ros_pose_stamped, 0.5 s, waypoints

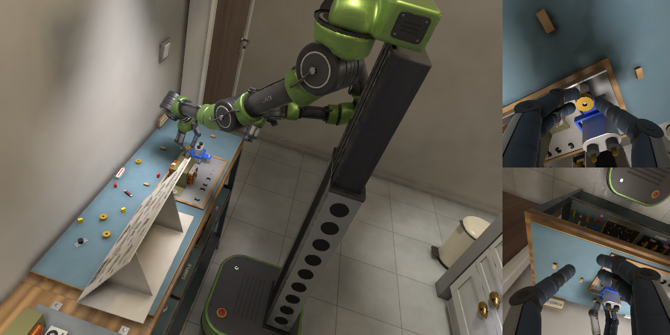R 289 -262 142, 34 0 -94, -38 91 -14, 29, tips 0 -24 145, 12 22 146, -12 22 147. L 501 -140 76, -12 0 -99, -51 -86 6, 23, tips 0 20 143, 12 -17 144, -12 -21 145. Base. Camera 135 1051 1021, 6 -78 -62, -95 -23 21
right_pose: {position: {x: 0.2891, y: -0.2624, z: 0.1423}, orientation: {x: -0.203, y: 0.964, z: -0.037, w: 0.169}}
right_gripper: {position: 0.0286}
right_thumb: {thumb_x: 0.0000, thumb_y: -0.0235, thumb_z: 0.1451}
right_index: {index_x: 0.0115, index_y: 0.0222, index_z: 0.1465}
right_middle: {middle_x: -0.0115, middle_y: 0.0222, middle_z: 0.1465}
left_pose: {position: {x: 0.5013, y: -0.1399, z: 0.0765}, orientation: {x: 0.962, y: -0.268, z: -0.059, w: 0.014}}
left_gripper: {position: 0.0226}
left_thumb: {thumb_x: 0.0000, thumb_y: 0.0205, thumb_z: 0.1431}
left_index: {index_x: 0.0115, index_y: -0.0171, index_z: 0.1444}
left_middle: {middle_x: -0.0115, middle_y: -0.0214, middle_z: 0.1453}
base: {forward: 0.0000, left: 0.0000, turn_left: 0.000}

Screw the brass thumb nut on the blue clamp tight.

right_pose: {position: {x: 0.2891, y: -0.2625, z: 0.1423}, orientation: {x: -0.203, y: 0.964, z: -0.038, w: 0.169}}
right_gripper: {position: 0.0289}
right_thumb: {thumb_x: 0.0000, thumb_y: -0.0236, thumb_z: 0.1450}
right_index: {index_x: 0.0115, index_y: 0.0228, index_z: 0.1473}
right_middle: {middle_x: -0.0115, middle_y: 0.0228, middle_z: 0.1473}
left_pose: {position: {x: 0.5019, y: -0.1397, z: 0.0765}, orientation: {x: 0.973, y: -0.222, z: -0.057, w: 0.011}}
left_gripper: {position: 0.0298}
left_thumb: {thumb_x: 0.0000, thumb_y: 0.0237, thumb_z: 0.1456}
left_index: {index_x: 0.0115, index_y: -0.0242, index_z: 0.1462}
left_middle: {middle_x: -0.0115, middle_y: -0.0229, middle_z: 0.1460}
base: {forward: -0.0001, left: 0.0000, turn_left: 0.000}
